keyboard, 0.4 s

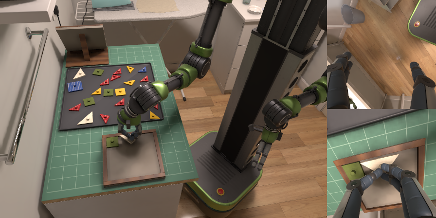R -98 818 611, 0 100 0, 100 0 4, 0, tips 0 -6 145, 12 7 147, -12 5 146. L 439 850 538, -12 90 -42, 55 41 73, 126, tips 0 75 145, 12 -74 147, -12 -74 147. Base. Camera 870, 3 73 68, 100 -5 0

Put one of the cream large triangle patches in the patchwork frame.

R> a2 f6 w2
